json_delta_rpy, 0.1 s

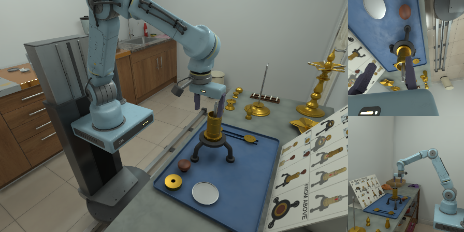R 555 -4 248, 0 1 -100, -100 10 0, 69. Base. Camera 786 -509 552, -46 71 -52, 85 53 -3

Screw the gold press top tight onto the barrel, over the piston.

{"arm": {"position": {"x": -4.9, "y": -17.3, "z": -20.3}, "rotation": {"roll": 0.1, "pitch": -0.1, "yaw": 4.2}}}
